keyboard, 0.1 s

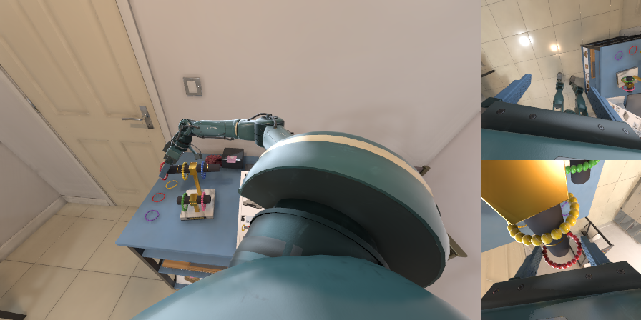R -304 452 483, -56 79 -25, 5 -27 -96, 75. L -539 144 -18, 0 100 0, 51 0 86, 110. Base. Head -59 40. Camera 644, 0 64 77, 100 0 0

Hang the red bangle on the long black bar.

R> d10 x10
